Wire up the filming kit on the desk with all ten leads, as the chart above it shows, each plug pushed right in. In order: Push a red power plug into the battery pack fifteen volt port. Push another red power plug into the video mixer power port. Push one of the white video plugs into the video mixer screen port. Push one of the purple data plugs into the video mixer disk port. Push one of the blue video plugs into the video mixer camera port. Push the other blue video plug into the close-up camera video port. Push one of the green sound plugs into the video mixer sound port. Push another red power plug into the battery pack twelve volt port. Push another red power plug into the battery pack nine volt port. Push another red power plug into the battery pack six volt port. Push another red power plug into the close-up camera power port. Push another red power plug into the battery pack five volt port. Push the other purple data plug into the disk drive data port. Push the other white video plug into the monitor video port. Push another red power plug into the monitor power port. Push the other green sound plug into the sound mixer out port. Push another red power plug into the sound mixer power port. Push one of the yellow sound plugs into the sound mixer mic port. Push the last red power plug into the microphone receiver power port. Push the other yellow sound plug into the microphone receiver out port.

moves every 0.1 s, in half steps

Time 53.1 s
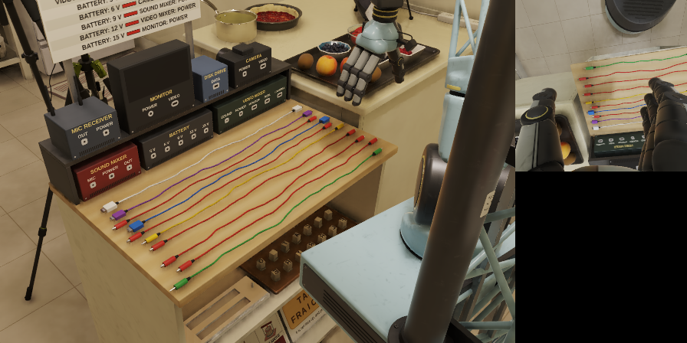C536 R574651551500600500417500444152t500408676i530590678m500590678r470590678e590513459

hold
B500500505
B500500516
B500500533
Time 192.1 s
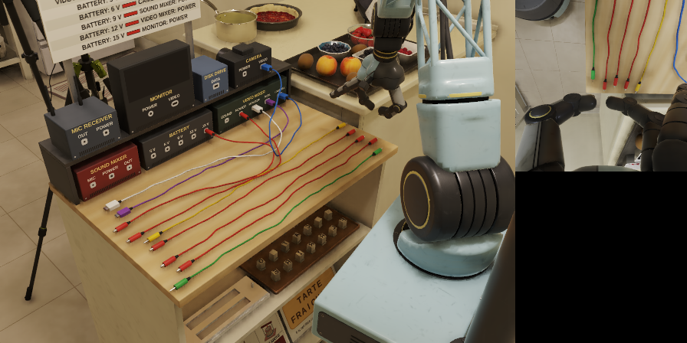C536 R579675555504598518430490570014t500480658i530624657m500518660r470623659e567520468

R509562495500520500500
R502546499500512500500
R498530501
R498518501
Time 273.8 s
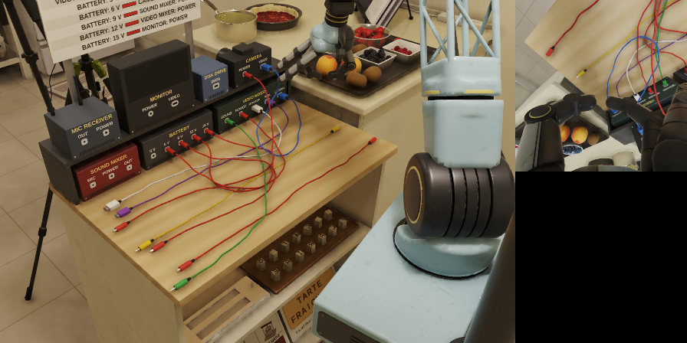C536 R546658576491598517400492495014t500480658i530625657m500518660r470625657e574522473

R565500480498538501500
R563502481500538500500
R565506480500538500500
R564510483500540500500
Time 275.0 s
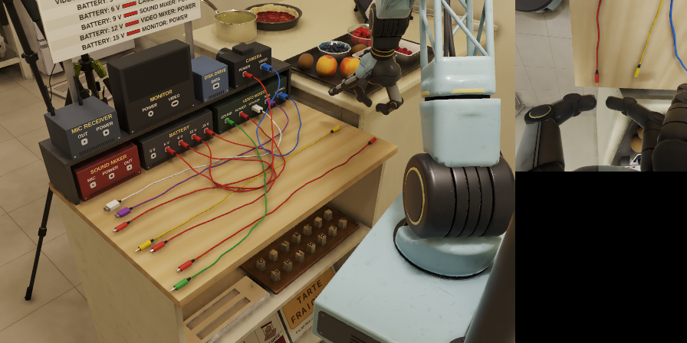C536 R580679568503598518428490568014t500480658i530625657m500518660r470625657e573526478

R503546501502510499500
R501528502502504499500
R500518500
R498508501
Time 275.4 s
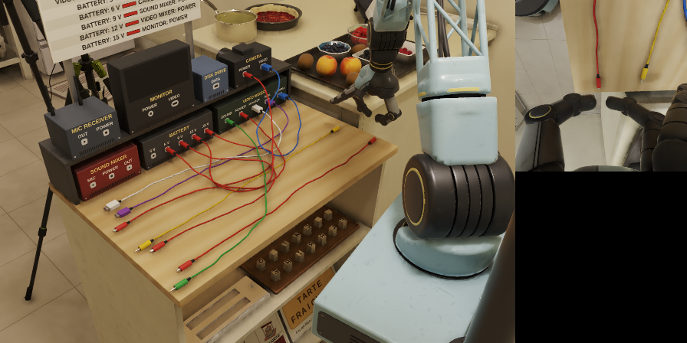C536 R581686569504598518431490572014t500480658i530625657m500518660r470625657e572529482

R498504501
hold
hold
hold
R499512498500498500500
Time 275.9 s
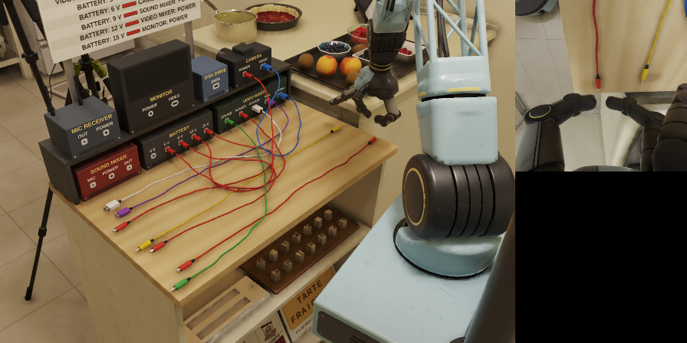C536 R581687569504598518431490572014t500480658i530625657m500518660r470625657e572530483

R499530498500494500500
R497556497500488500500
R497572497500486500500
R497572499500488500500
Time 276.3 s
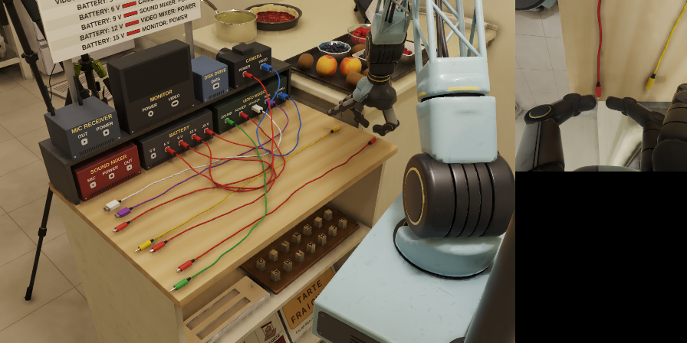C536 R580697568503598518426490567014t500480658i530625657m500518660r470625657e574535489

R497560499
R497544499
R501532497
R502522499
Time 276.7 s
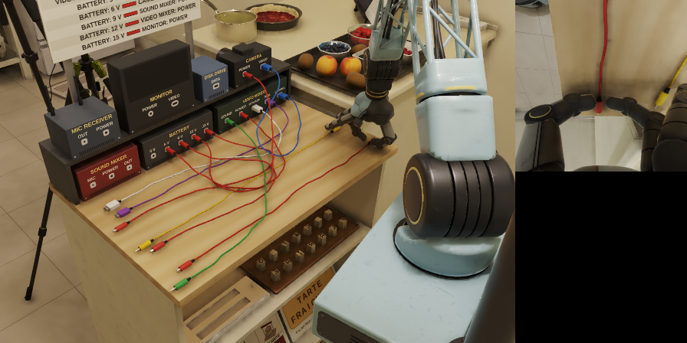C536 R580707568503598518424490565014t500480658i530625657m500518660r470625657e575541495

R500514500
R500508500
R500506500
hold
hold
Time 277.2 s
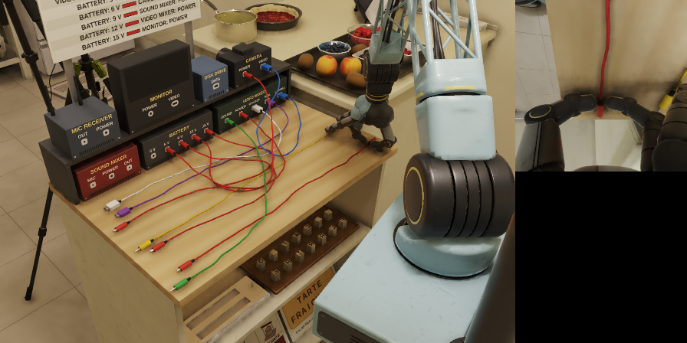C536 R580709568503598518425490565013t500481657i530625657m500518660r470625657e575542496

Rt500500501m500498500
Rt500503501m500495500
hold
Rt500503501m500495500
Rt500503501m500495500
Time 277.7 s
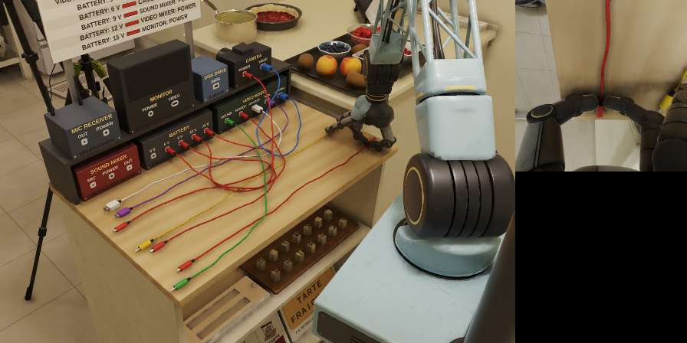C536 R580709568503598518425490565006t500484657i530625657m500513660r470625657e575542496

Rt500503501m500495500
Rt500498501m500499500
Rt500501499i500499501m500496497r500498502
Rt500504498i500495504m500491494r500494505
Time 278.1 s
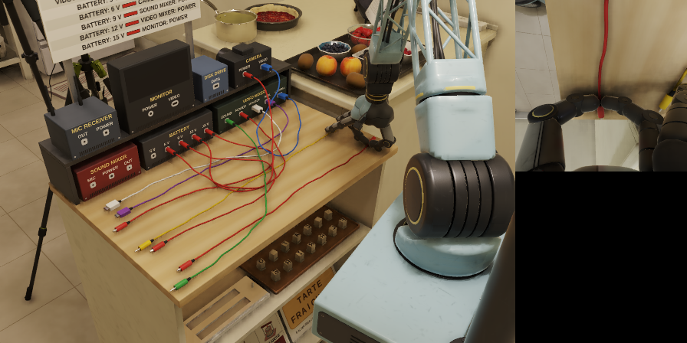C536 R580709568503598518424490565002t500485657i530625657m500510660r470625657e575542496

Rt500507496i500491508m500488492r500493506
Rt500505498m500491495r500492506
R500496500t500507497i500492506m500489494r500492506
R500488500i500492506m500488493r500492506
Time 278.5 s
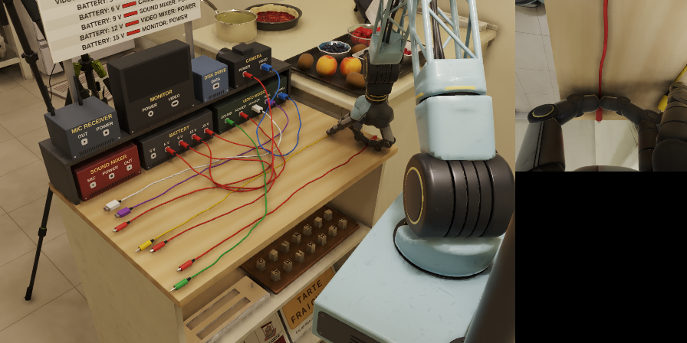C536 R580709568503598518424490565000t500486656i530618663m500508659r470616664e575542496

R499478498t500506498i500492506m500490495r500492505
R496470495t500504499i500492505m500493497r500492505
R491458488t500503499m500494497r500492505
R486450484i500497502m500494497r500492505
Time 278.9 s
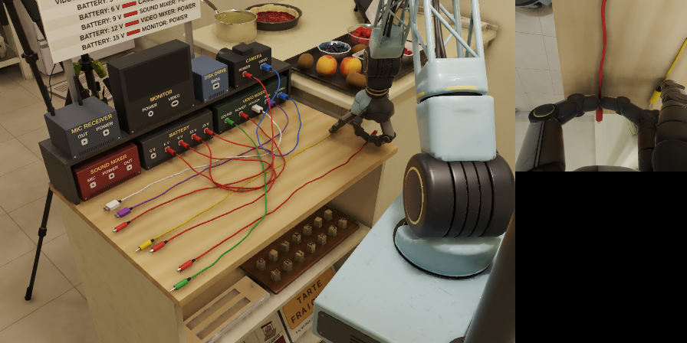C536 R579703567503598519425490565000t500486657i530606671m500508660r470605671e574538492

R486454486i500495503r500493504
R487464488r500496502
R493476492t500504499i500498501
R496484495i500498501r500498500
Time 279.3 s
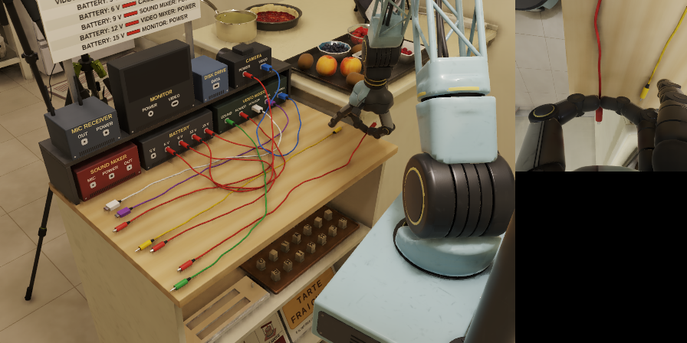C536 R577695565503598519425490565000t500486657i530602673m500507660r470599675e573532486

hold
Ri500498501r500497501
hold
hold
R499484498
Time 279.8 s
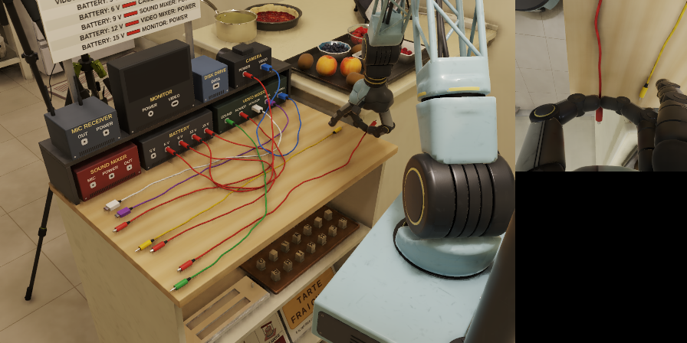C536 R577694564503598518425490565000t500487658i530601674m500508660r470596676e573532485

R499464496500498500500i500498501m500493496r500499500
R495440491499490498500
R489424487497482499500
R477410483496476499500t500504498
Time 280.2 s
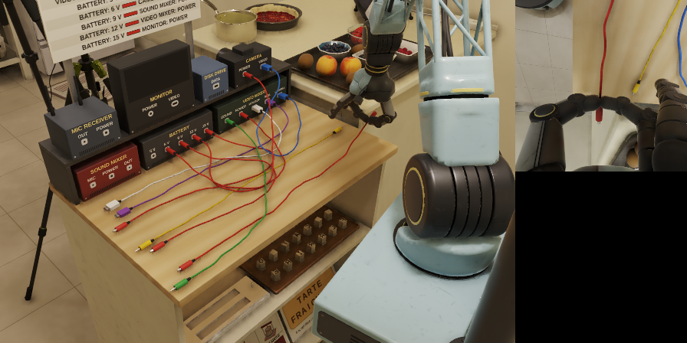C536 R576686563503598519421491561000t500487658i530599675m500508660r470594676e573526478

R464404477496470499500t500505497i500499500m500491495
R444410474496464499500t500506497m500490494
R431422470495462498500t500507496i500499500m500488493
R423442469495460498500i500497501m500487492
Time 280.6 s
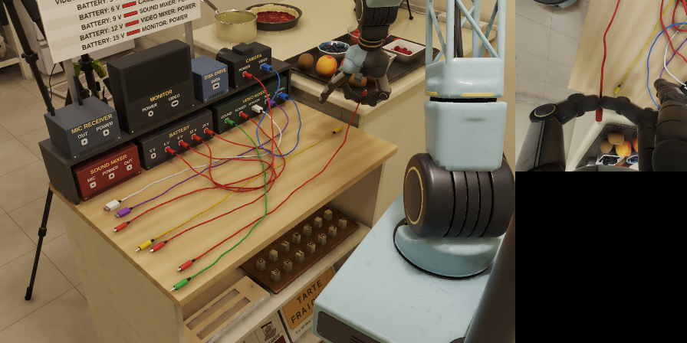C536 R566665558499599516408493539000t500487658i530598675m500508660r470594676e574517464

R418458468495460498500t500509495m500486491
R416474469497460497500
R414484470497460497500
R414494468497460497500i500499500
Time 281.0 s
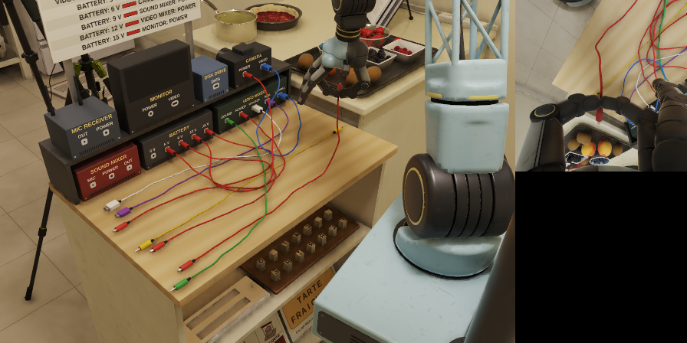C536 R549659551498599514401496512000t500487658i530595676m500508660r470594676e571513457

R414500470497462497500
R413502472497462497500
R413502472497460497500
R411502473497460497500
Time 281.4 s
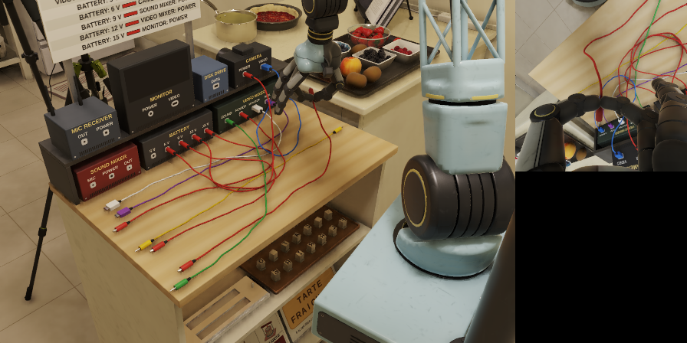C536 R531659544497599511401499484000t500487658i530594676m500508660r470594676e567514457

R411502473497460499500
R409502472499460498500
R407500472499460496500
R402498472499462496500
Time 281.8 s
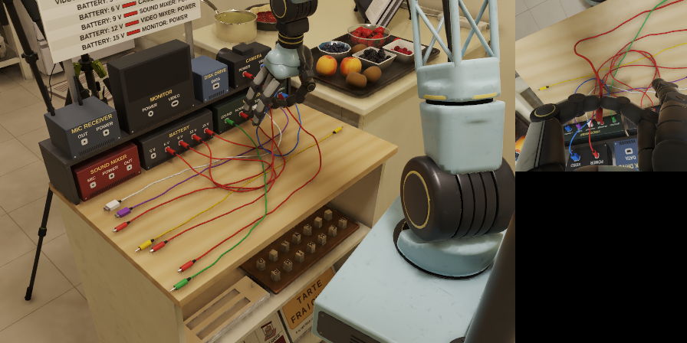C536 R515659539496599510408501460000t500487658i530594676m500508660r470594676e562515458

R399496473499462496500
R395496470501462497500
R390496472501464497500
R388500473500474500500
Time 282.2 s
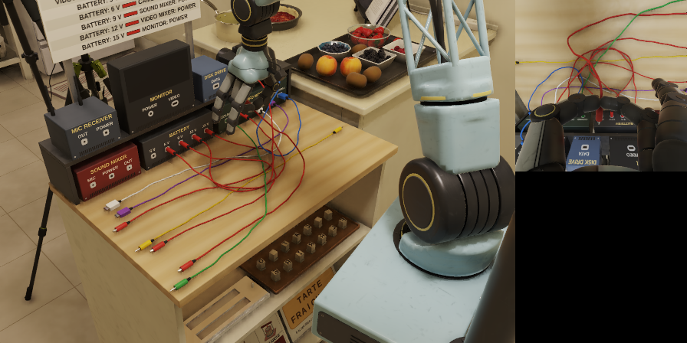C536 R491659532497600508425503434000t500487658i530594676m500508660r470594676e555517461

R389506475500486500500
R389518477
R392530478t500506497i500499501m500489494
R398546482t500507496m500488493
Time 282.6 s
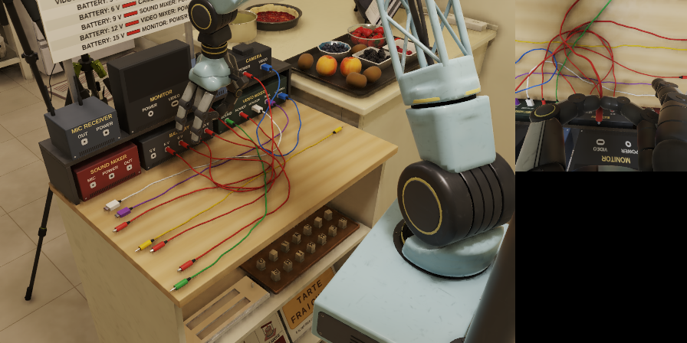C536 R471661528497600508429504430000t500487658i530594676m500508660r470594676e543522465

R405558486t500508496m500487492
R413572489t500509495i500501500m500485491
R421582493i500501500
R434592499
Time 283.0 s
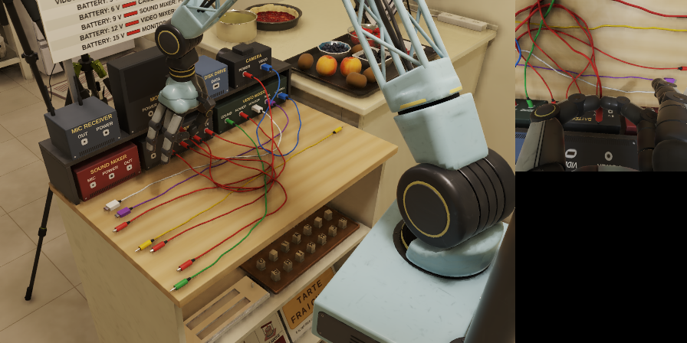C536 R450676524497600508429503430000t500487658i530595676m500508660r470594676e528533472

R444596504
R457590509
R468578512
R481560511
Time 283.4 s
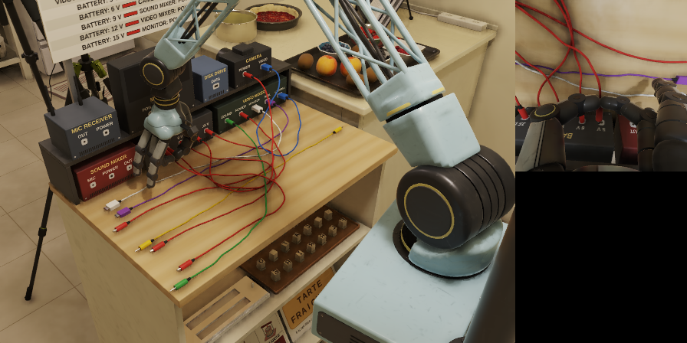C536 R440694525497600508429503430000t500487658i530595677m500508661r470594676e516546479

R486544509
R492528507
R496516506t500508495m500487492
R497508503t500505497i500499500m500491495r500499501
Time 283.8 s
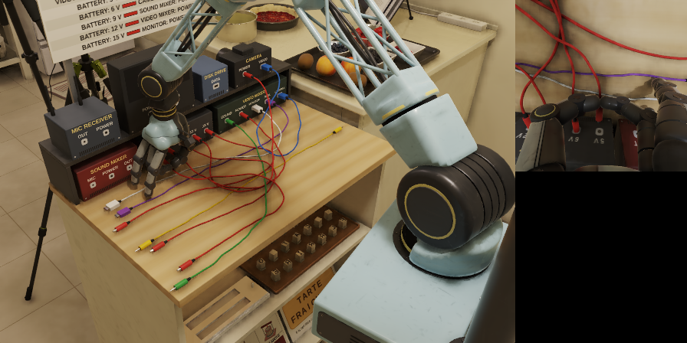C536 R438701527497600508429503430000t500487658i530595677m500508661r470594676e512551481

Rt500504498m500492496
hold
hold
R494500507r500501500
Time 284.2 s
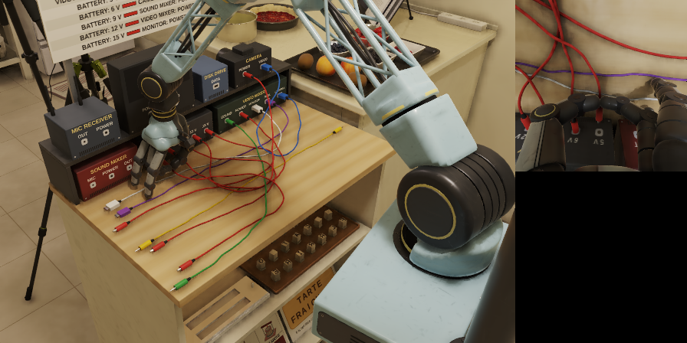C536 R438701527496600508429503430000t500487658i530594677m500507661r470594677e512551481

R488502513
R482504515
R482502515
R483502513
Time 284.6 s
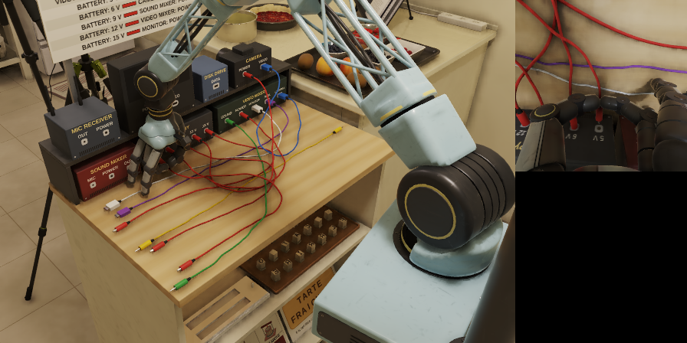C536 R435702530497600508429503430000t500487658i530594677m500507661r470595677e511554483

R487502511
R489504510502500499500
R491504510
R493504509
